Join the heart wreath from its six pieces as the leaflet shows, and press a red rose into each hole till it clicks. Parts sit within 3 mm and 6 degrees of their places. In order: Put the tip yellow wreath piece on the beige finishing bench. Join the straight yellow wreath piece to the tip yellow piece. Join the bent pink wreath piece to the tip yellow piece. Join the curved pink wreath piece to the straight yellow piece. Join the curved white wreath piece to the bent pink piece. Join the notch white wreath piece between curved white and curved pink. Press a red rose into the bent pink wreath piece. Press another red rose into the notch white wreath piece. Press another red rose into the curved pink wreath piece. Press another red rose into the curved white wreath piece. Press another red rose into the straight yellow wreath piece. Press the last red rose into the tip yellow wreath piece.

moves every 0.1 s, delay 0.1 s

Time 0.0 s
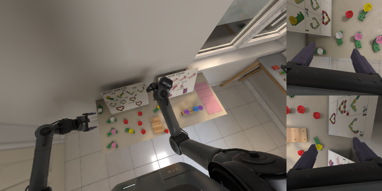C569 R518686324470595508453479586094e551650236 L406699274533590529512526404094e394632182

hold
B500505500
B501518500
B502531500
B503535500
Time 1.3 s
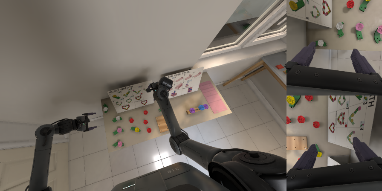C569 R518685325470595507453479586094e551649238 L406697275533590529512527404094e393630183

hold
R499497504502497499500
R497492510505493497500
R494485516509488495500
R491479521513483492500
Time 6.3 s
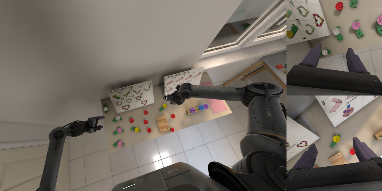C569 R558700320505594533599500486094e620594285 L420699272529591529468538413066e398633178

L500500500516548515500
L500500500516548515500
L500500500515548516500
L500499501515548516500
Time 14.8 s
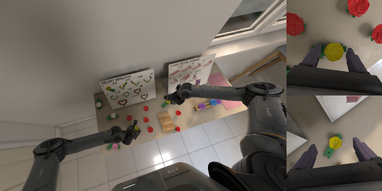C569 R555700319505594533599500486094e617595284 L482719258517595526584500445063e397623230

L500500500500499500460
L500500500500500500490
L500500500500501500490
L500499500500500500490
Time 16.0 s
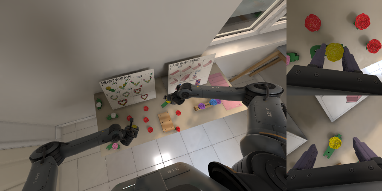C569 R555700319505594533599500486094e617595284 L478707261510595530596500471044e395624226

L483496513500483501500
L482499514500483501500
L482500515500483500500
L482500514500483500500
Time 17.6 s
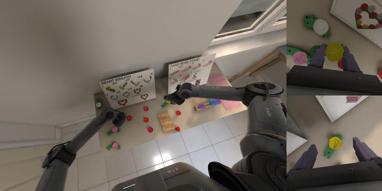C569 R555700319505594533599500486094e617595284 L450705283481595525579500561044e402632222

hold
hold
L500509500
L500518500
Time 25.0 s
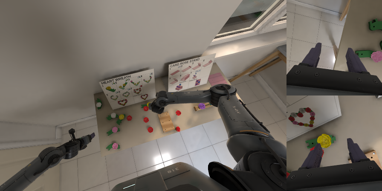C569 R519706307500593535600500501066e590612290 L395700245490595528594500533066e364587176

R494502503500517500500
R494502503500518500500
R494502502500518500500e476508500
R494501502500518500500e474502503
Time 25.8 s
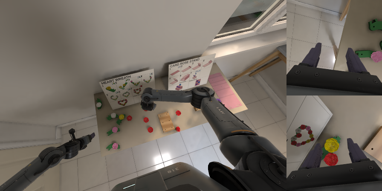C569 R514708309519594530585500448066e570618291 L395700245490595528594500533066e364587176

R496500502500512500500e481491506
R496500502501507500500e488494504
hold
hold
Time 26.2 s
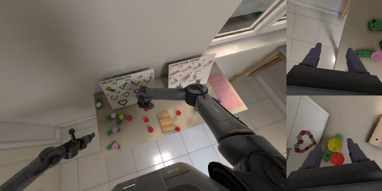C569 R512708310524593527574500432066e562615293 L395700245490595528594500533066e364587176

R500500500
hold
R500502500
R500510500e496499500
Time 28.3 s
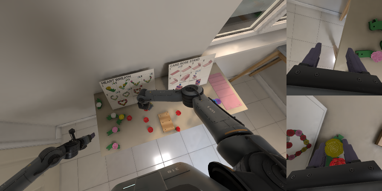C569 R512719311524593526573500432043e559616292 L395700245490595528594500533066e364587176

R503499509
R502494505
R501484502
R500477501500498500500
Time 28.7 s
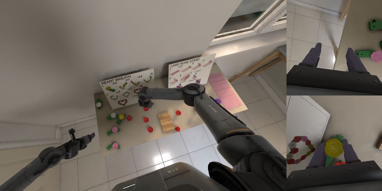C569 R513716314524594526573500432043e560614293 L395700245490595528594500533066e364587176

R499477501500495500500e502483511
R498479500500491499500e499476514
R497481499500486499500e500475513
R495483497500483500500e504480510
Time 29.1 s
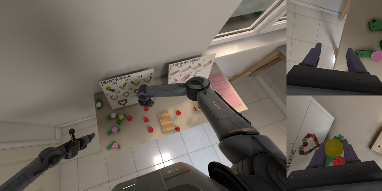C569 R512706314521593529581500441043e561607298 L395700245490595528594500533066e364587176

R493485494500482500500
R490488492500482500500
R487491491500482500500
R485494490500482500500
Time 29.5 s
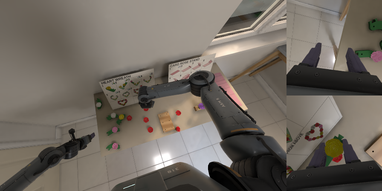C569 R509700311513593534594500465043e563600301 L395700245490595528594500533066e364587176

R485497488500482500500
R485499487500482500500
R485499487500482500500
R485499488500482500500
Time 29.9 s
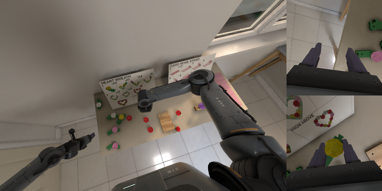C569 R502699306503593536600499493043e562599302 L395700245490595528594500533066e364587176

R484500488499482500500e500500500
R485500487499482500500
R485500486500482501500
R485500487500482501500
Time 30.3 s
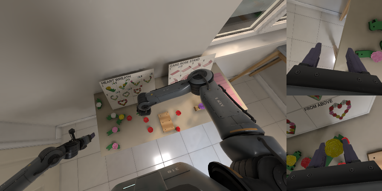C569 R495698300493593535598499521043e561598302 L395700245490595528594500533066e364587176

R485500487500482500500
R485500487500482500500
R485500487500482500500
R485500487500482500500
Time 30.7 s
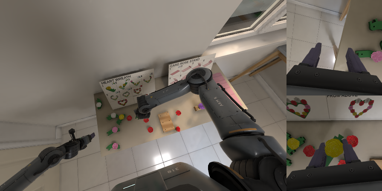C569 R488699295484593532588499547043e560597302 L395700245490595528594500533066e364587176

R485499486500482501500
R485500486500482501500
R486500487500482500500
R486500487500483500500
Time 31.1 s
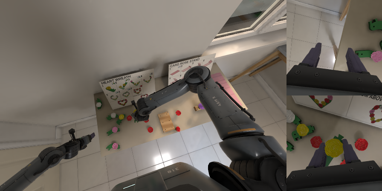C569 R482699288475593526571499570043e557595303 L395700245490595528594500533066e364587176

R485499486499482500500e489492501
R486500486499482500500e488491501
R486500487500482500500
R486501486500482500500
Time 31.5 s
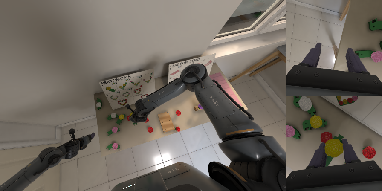C569 R475699282469593518549500587043e552592303 L395700245490595528594500533066e364587176

R485501485500482501500
R486503486500482500500
R487504486500482500500
R487505487500482500500
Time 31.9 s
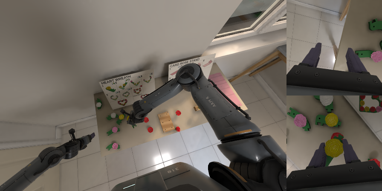C569 R469700276465593509523499597043e547590303 L395700245490595528594500533066e364587176

R488506487500482500500
R488508487500483500500
R489509487500483500500e493509495
R492508490500487500500e498511496
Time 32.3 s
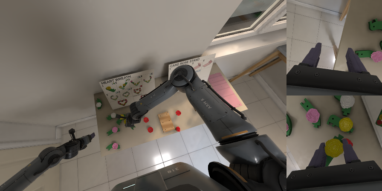C569 R463703270464593499495499600043e540590301 L395700245490595528594500533066e364587176

R496504495499493500500e500507498
R498502498e499503499
hold
hold
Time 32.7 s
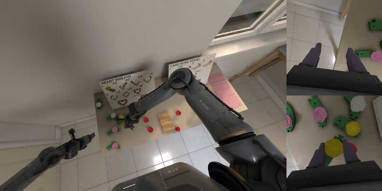C569 R461705268464593495486500599043e539594300 L395700245490595528594500533066e364587176

hold
R491502498
R481506495
R477509493501500500500
R480512494
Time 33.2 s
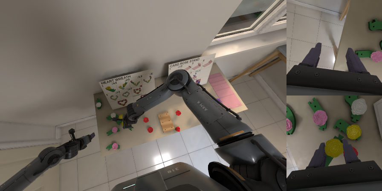C569 R457706267464593495486500599043e536595298 L395700245490595528594500533066e364587176

R488515496
R495516498500499501500
R499513500
R501509501500500500500e503511496
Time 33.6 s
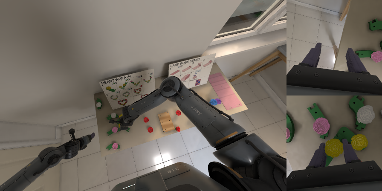C569 R451712265464593495485499599043e530600293 L395700245490595528594500533066e364587176

R500506501e506511497
R500506500e505509497
R500505500
R500503500
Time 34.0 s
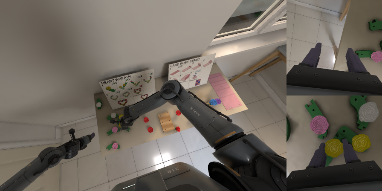C569 R451716265464593495485499599043e532605292 L395700245490595528594500533066e364587176

R500502500
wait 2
R500499500
R500496499499500499500
hold
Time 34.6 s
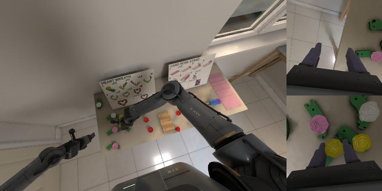C569 R451716265464593496485499599043e532605292 L395700245490595528594500533066e364587176

R500499500
R500501500
R500502500
R500502500
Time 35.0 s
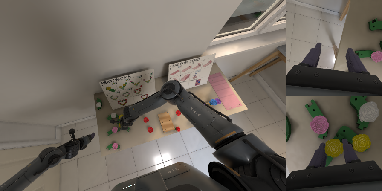C569 R451716265465593495485500599043e532605292 L395700245490595528594500533066e364587176

R500502500
R500502500
R500502500
R500503500
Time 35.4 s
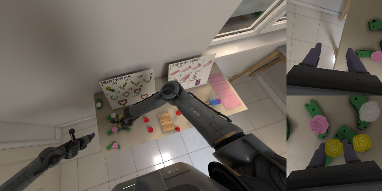C569 R451716265464593495485499599043e532605291 L395700245490595528594500533066e364587176

hold
hold
R500499500 L508504499501505500500
R500496500 L517508498502511501500
R500496500499500500500 L523511498502514501500
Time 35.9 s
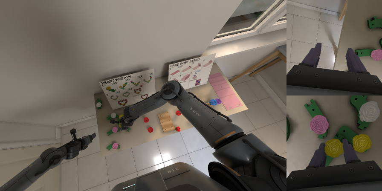C569 R451716265464593495485500599043e532605292 L397702244492595530596500527066e364587176

L524511499502516500500
L522510499502515500500
R500500500 L519509498502512500500
L513506499501507500500
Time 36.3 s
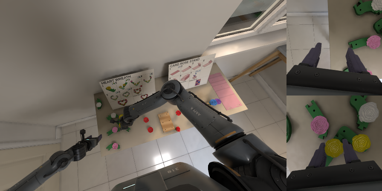C569 R451715265464593494485500599043e532605292 L408706244498594534600500505066e366592176

L506503499500503500500
L502501500
hold
hold
L500500500
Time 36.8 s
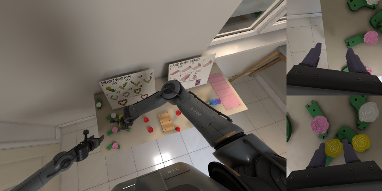C569 R451715265464593494485500599043e532605292 L410708243500594534600500500066e366594176

R500501500
R500502500
hold
R500502500
R500502500
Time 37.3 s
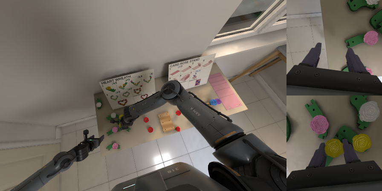C569 R451716265464593494485500599043e532605292 L410708243500594534600500500066e366594176

R500502500
R500502500
hold
hold
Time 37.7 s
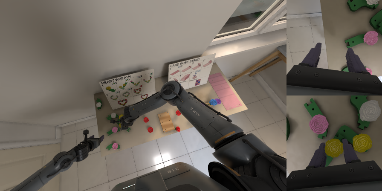C569 R451717265464593494485500599043e532606291 L410708243500594534600500500066e366594176

hold
R499503500
R499505500
R500505500
hold
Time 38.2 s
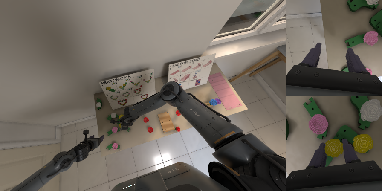C569 R451718265464593494485500599043e531606291 L410708243500594534600500500066e366594176

R500501500
hold
hold
R500501500499501499513
hold
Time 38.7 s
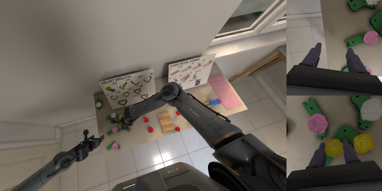C569 R451719265465593494485500599043e531607290 L410708243500594534600500500066e366594176

R501501500500500500500
hold
hold
R499500499
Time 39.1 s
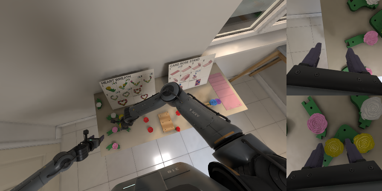C569 R451719265465593494486501599056e531607290 L410708243500594534600500500066e366594176

hold
hold
hold
R500489501500501500500
R502478501500502500500 L501500501
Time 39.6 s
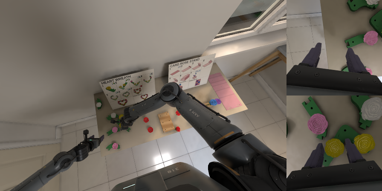C569 R451719265465593494486501599056e531607290 L410708243500594534600500500066e366594176

R508469504500504499500 L509500505500502500500
R515464505500507499500 L520500510500504500500
R527469509500509499500 L531501516500506500500
R538478512500509499500 L539501520499508500500
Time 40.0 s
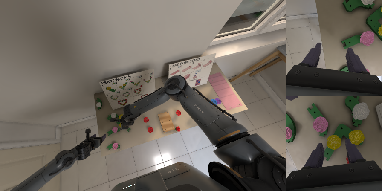C569 R455706266465594497492501600056e536600296 L414708246501594534600500497066e367597178

R545489514500509499500 L541501520499508500500
R548497515500509499500 L538501519500507500500
R548501515500509499500 L530501514499506500500
R549501515500509499500 L521500511499505500500
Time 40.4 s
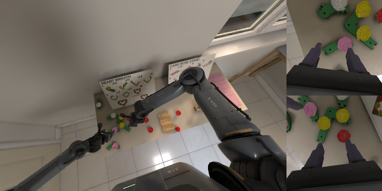C569 R474700272466594502507501600056e554595302 L432708254505594533599500486066e372609186

R548501515500509499500e543491503 L512500507
R548501514500509499500 L506500503
R548500514500509499500e550497494
R548500514500509499500e555501488
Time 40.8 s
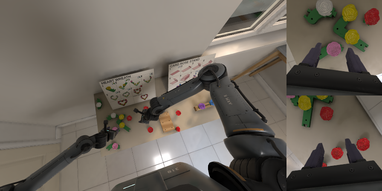C569 R495700279468595507521500598056e574591304 L438708257506595532598500481066e375614190

R548501514499509499500e553498485
R548501515499509499500e553499480
R545501514500508499500e548498479
R541501511500508499500
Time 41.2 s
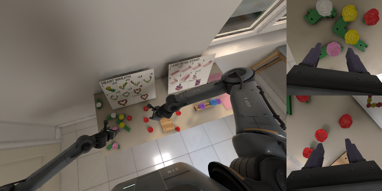C569 R517700285471595510534501594056e599591297 L438708258506595532598500481066e375614190

R532500510500506499500
R523500507500504499500
R513500504
R507500502500501500500
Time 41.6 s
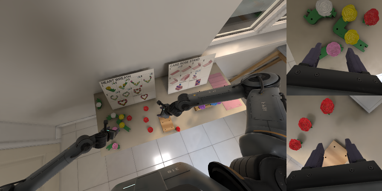C569 R532700289473595513543500590056e612588290 L438708257506594532598500481066e374613190

hold
hold
hold
L500510500500499500500
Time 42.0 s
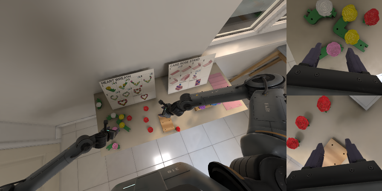C569 R534700290473595513544500590056e614587289 L438708257506595532598500481066e374613190

L501519500500498500500
L502522499
L501520499
L500514500
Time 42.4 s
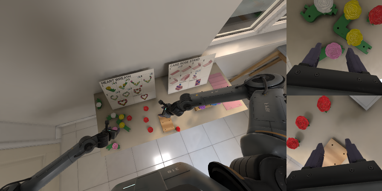C569 R534700290473595513544500590056e614587289 L438715257506595532599500483066e377616191

L500507501
hold
hold
L500500499
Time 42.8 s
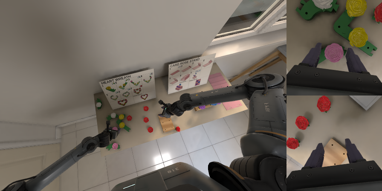C569 R534700290473595513544500590056e614587289 L438719257506595532599500483066e378618191

hold
L500500500500500500460
L500500500500500500460
L500500500500500500460
L500500500
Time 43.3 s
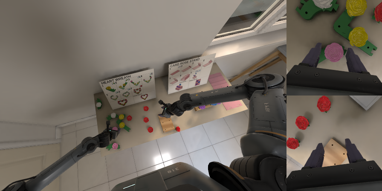C569 R534700290473595513544500590056e614587289 L438719257506595532599500483066e378618191

L500500500500500500460
L500500500500500500490
L500498500500500500490
L500489500500500500490
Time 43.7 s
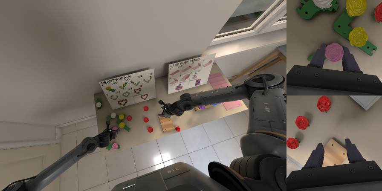C569 R534700290473595513544500590056e614587289 L438719257506595532599500483044e378618191

L500479501
L504469505500497500500
L510464511500494500500
L520472522500493500500
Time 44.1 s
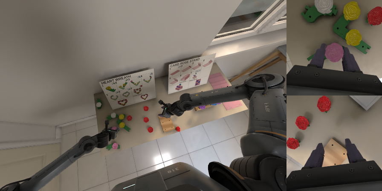C569 R533700290473595513544500590056e614587289 L439710258505594533599500485044e376616191

L529485531500493500500
R501500501 L534494536500492501500
L535499537499492501500
L535500537499492500500
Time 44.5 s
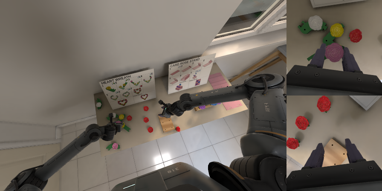C569 R534700290473595513544500590056e614587289 L451702270501594533600500496044e385625203

L534500536500492500500
L532502534501493500500
L530504531500494500500
L524505525500495500500
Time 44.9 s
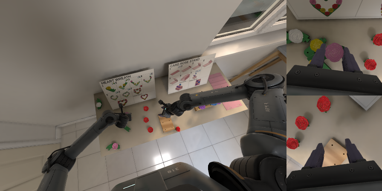C569 R534700290473595513544500590056e614588289 L466702286497594533600500508044e403635218

L517505518501496500500
L509504510
L504502505500499500500
L502501502
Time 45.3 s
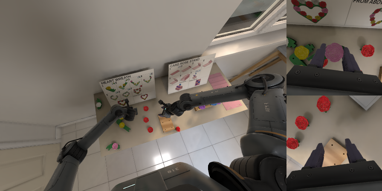C569 R534700290473595513544500590056e614588289 L474704295495594533599500514044e413636226

hold
hold
hold
L493503506
